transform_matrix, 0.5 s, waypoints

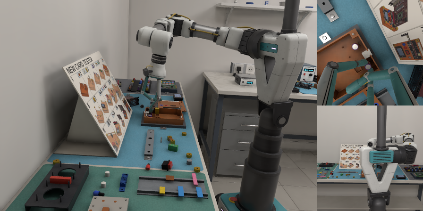R 547 -82 39, 13 -4 -99, 30 -95 8, 33, tips 0 -14 199, -36 -21 140, -11 8 200. Base. Camera 739 961 398, -21 -93 -31, -98 20 6
matrix: 0.945 0.299 0.129 0.547 0.307 -0.951 -0.042 -0.082 0.110 0.079 -0.991 0.039; gripper: 0.033; thumb: 0.000 -0.014 0.199; index: -0.036 -0.021 0.140; middle: -0.011 0.008 0.200
base: 0.000 0.000 0.000

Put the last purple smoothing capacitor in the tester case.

matrix: 0.946 0.299 0.129 0.547 0.306 -0.951 -0.042 -0.081 0.110 0.079 -0.991 0.034; gripper: 0.019; thumb: 0.000 -0.011 0.199; middle: -0.008 0.003 0.198
